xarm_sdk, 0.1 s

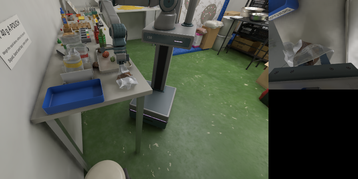R 538 -95 844, 29 21 -93, -77 -53 -36, 34. Base. Camera 1029 191 1236, -69 -30 -66, -40 92 0
arm.set_servo_cartesian([538.5, -95.2, 843.7, -158.9, 0.3, -55.1])
arm.set_gripper_position(259)
base.move(0.0, 0.0, 0.0)

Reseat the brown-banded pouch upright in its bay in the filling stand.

arm.set_servo_cartesian([533.6, -98.7, 842.5, -153.3, -0.1, -54.8])
arm.set_gripper_position(242)
base.move(-0.1, 0.0, 0.0)
